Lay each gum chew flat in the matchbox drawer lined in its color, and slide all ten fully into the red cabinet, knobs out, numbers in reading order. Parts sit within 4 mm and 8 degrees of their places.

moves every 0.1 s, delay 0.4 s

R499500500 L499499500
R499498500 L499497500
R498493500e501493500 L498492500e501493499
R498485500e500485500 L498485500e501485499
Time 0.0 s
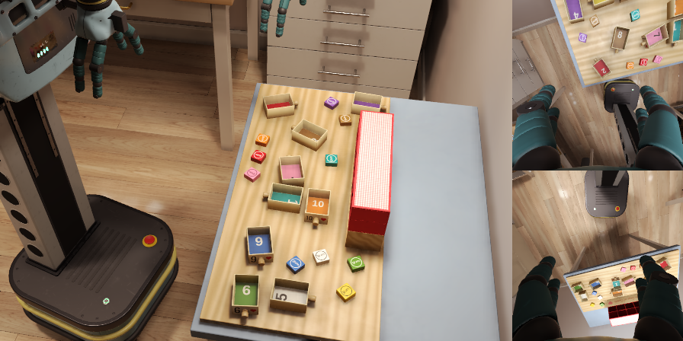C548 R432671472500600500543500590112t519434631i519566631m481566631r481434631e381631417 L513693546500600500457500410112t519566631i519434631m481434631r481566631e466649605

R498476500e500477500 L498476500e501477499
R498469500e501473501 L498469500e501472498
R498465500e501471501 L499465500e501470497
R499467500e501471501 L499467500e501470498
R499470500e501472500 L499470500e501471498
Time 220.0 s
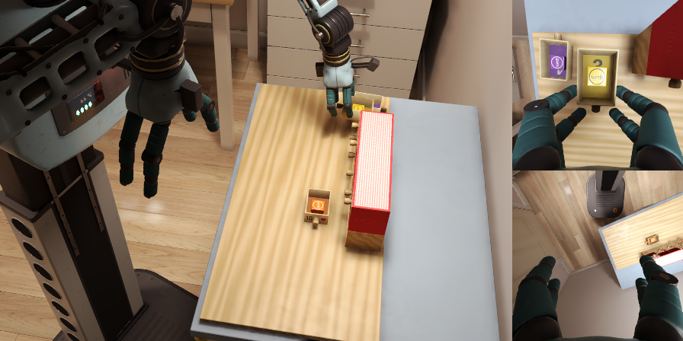C548 R470637388500600500553500585112t519434631i519566631m481566631r481434631e413597339 L545741523519598497484501401045t518529631i519468631m481476630r481524630e491630553

L478493470t500497500i500505500m500496501r500505501
L480493470r500503501
L482493471t500494499i500510498m500502499r500498499
L484494472i500511498m500504499r500496499
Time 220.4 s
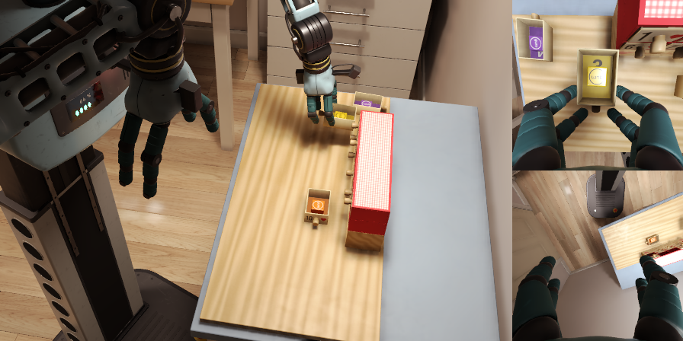C548 R470637388500600500553500585112t519434631i519566631m481566631r481434631e413597340 L536739514519598498483501401045t518529631i519468631m481478630r481522630e490628553

L487494472t500493499i500512498m500505499r500495499
L490494472500500499500m500503500
L492494471t500494499i500510499m500501500r500499500
L495494472t500495499i500508499m500497501r500502501
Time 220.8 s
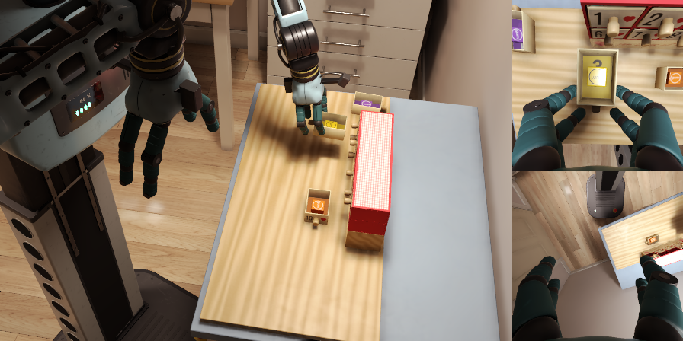C548 R470637388500600500553500585112t519434631i519566631m481566631r481434631e413597340 L529737504520598497483500401046t518529631i519467631m481475630r481526631e491629553

L497494471t500496499i500506499m500496501r500504501
L499494470m500495501r500505501
L502494468499500499500t500497499i500505499
L504493467
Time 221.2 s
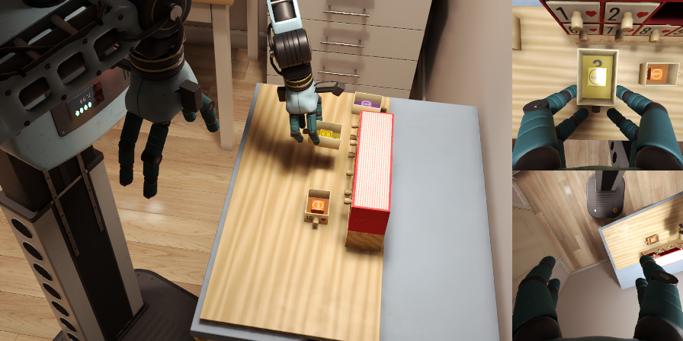C548 R470637388500600500553500585112t519434631i519566631m481566631r481434631e413597340 L526735495521598497483501401045t518529631i519468631m481479630r481522630e493633552

L507494469t500495499i500510498m500502499r500498499
L507494472500501499500t500493499i500512498m500505499r500495499
L507495478
L505496484m500504499r500496499
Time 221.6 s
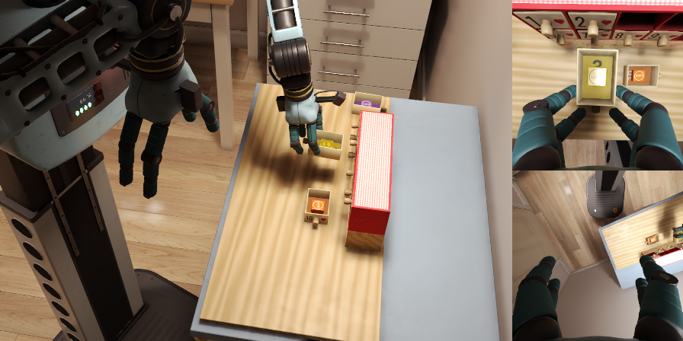C548 R470637388500600500553500585112t519434631i519566631m481566631r481434631e413597340 L526733486521598497483501401046t518529631i519467631m481475631r481526631e498638549

L503497491
Lt500494499i500509499m500499500r500501500
Lt500495500i500507500m500497501r500503501
Lt500496500i500506500m500495501r500505501
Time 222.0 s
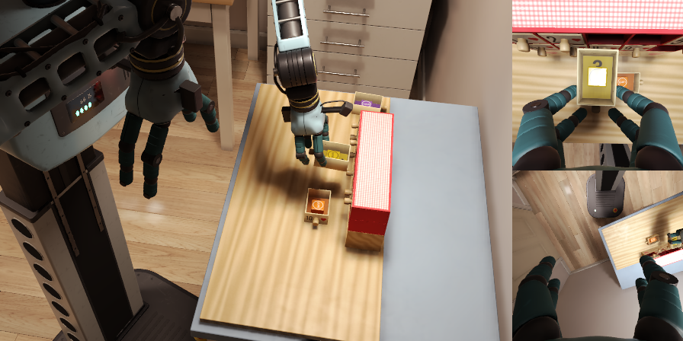C548 R470637388500600500553500585112t519434631i519566631m481566631r481434631e413597340 L529732476522598497483500402045t518529631i519468631m481477630r481523630e502644545

Lt500497500
Li500506499m500496500r500504500
L499500499500499498500t500498499i500505499
L499501498500497494500t500496499i500507499m500501500r500499500
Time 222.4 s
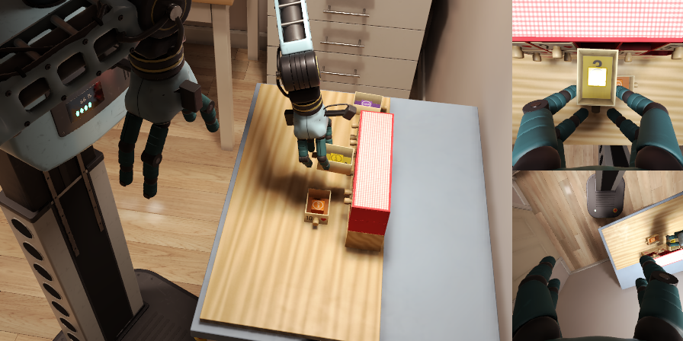C548 R470637388500600500553500585112t519434631i519566631m481566631r481434631e413597340 L530731474522597496482500402045t518529631i519467631m481478630r481522630e503645544

L500501497500497493500t500493499i500511498m500505500r500495500
L502500497i500512498m500506499r500494499
L504499498500499497500t500493499
L507499498t500494499i500510499m500501500r500499500
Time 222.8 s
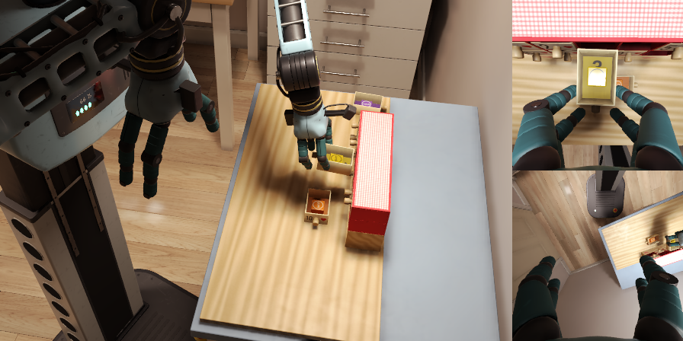C548 R470637388500600500553500585112t519434631i519566631m481566631r481434631e413597340 L530731474522597496483500402046t518529631i519467632m481474630r481527630e503645544

L511499498t500495499i500508499m500498501r500502501
L515499497t500496499i500507499m500496501r500504501
L518499496t500497500i500506499m500496501r500504501
L519499496m500496500r500504500
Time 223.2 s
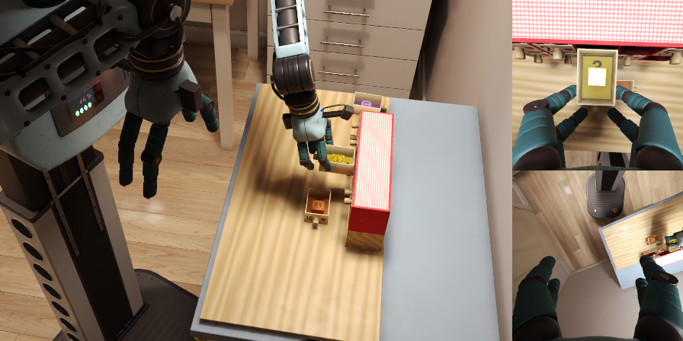C548 R470637388500600500553500585112t519434631i519566631m481566631r481434631e413597340 L531731473528596497485501401045t518529631i519468631m481478630r481522630e504647543

L518499496i500505499
L515499497t500496499
L510499498t500498499i500503499m500501500r500499500
L505499499t500501500i500501500
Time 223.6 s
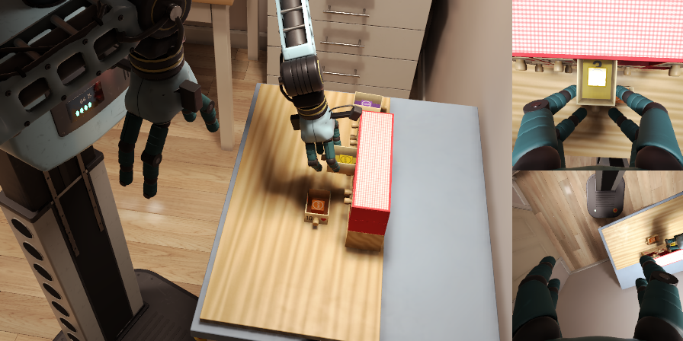C548 R470637388500600500553500585112t519434631i519566631m481566631r481434631e413597340 L535731472528596497486502401046t518529631i519467631m481476630r481525631e505648542

Lt500503500i500498500m500499500r500501500
Lt500504500i500496500m500496500r500504500
Lt500508500i500492500m500489500r500510500
Lt500506500i500494500
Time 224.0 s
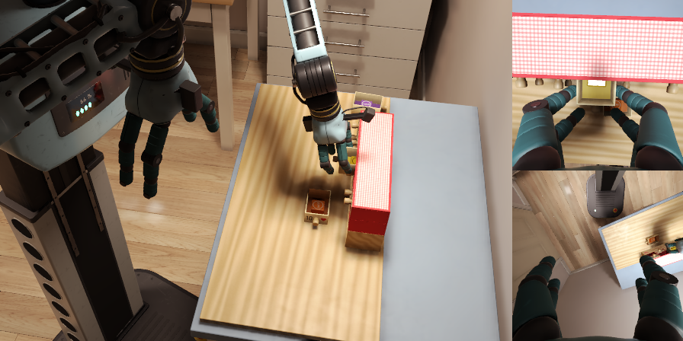C548 R470637388500600500553500585112t519434631i519566631m481566631r481434631e413597340 L541731471528596497486502401046t518529631i519467631m481473630r481527630e506649541

Li500499500
Li500502500m500496501r500504501
L493500501t500500499
L483499504500500501500
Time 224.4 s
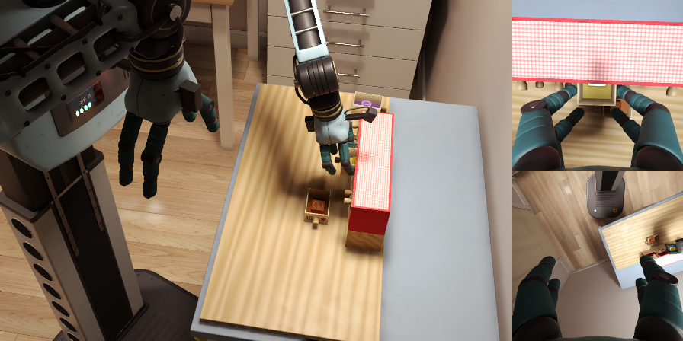C548 R470637388500600500553500585112t519434631i519566631m481566631r481434631e413597340 L542731471529596497486502401058t518536632i519462631m481469631r481532631e506649541

L478499505500501502500t500499500
L479499504500501503500
L482500501500501503500
L482502496500501503500
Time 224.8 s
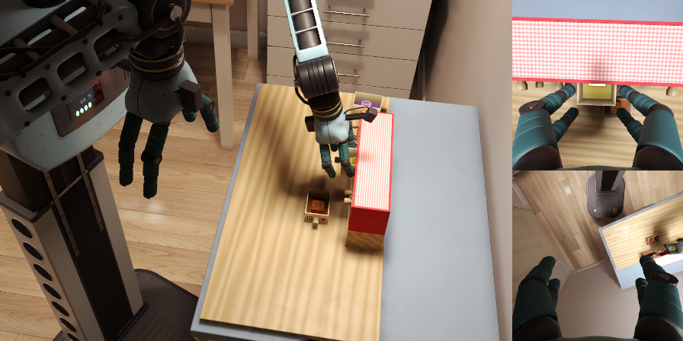C548 R470637388500600500553500585112t519434631i519566631m481566631r481434631e413597340 L541731472529596497485502401059t518538631i519462631m481463631r481537631e506648541

L482503489500501503500
L482504481500501503500e510510487
L487503478500501503500
L495502480500501503500
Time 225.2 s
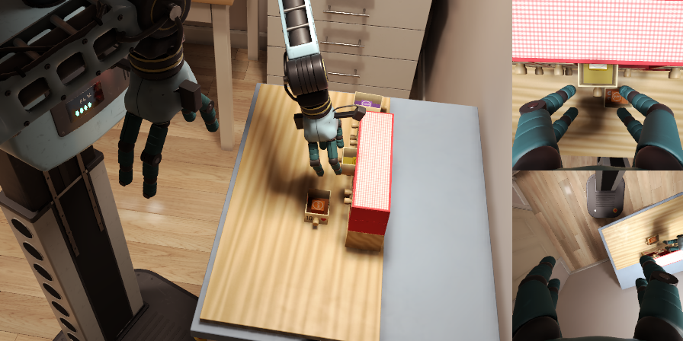C548 R470637388500600500553500585112t519434631i519566631m481566631r481434631e413597340 L535731473526596497485501401058t518537631i519462631m481463631r481537631e505647542

L504501486
L512500492
L518499494
L521499496
